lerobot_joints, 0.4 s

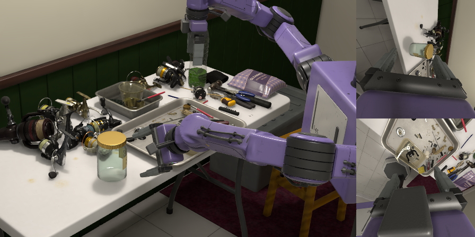R joints 158 80 50 105 45 150 143, 402 -428 307, 0 0 -100, 0 -100 0, 94. L joints 113 26 64 99 61 31 110, 601 -50 186, 56 -56 -61, 14 -66 74, 94. Torso joints 639. Camera 749 1263 998, -16 -87 -47, -99 15 4
{"right_j1.pos": 158.3, "right_j2.pos": 80.1, "right_j3.pos": 49.5, "right_j4.pos": 105.0, "right_j5.pos": 45.4, "right_j6.pos": 150.0, "right_j7.pos": 142.7, "right_grip.pos": 100, "left_j1.pos": 112.8, "left_j2.pos": 25.7, "left_j3.pos": 63.6, "left_j4.pos": 99.3, "left_j5.pos": 61.0, "left_j6.pos": 30.9, "left_j7.pos": 110.1, "left_grip.pos": 100, "t1.pos": 639.3}

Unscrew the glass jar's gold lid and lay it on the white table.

{"right_j1.pos": 158.3, "right_j2.pos": 80.2, "right_j3.pos": 49.5, "right_j4.pos": 105.0, "right_j5.pos": 45.4, "right_j6.pos": 150.1, "right_j7.pos": 142.7, "right_grip.pos": 100, "left_j1.pos": 96.4, "left_j2.pos": 8.9, "left_j3.pos": 66.4, "left_j4.pos": 84.7, "left_j5.pos": 6.7, "left_j6.pos": 29.2, "left_j7.pos": 110.8, "left_grip.pos": 100, "t1.pos": 639.3}
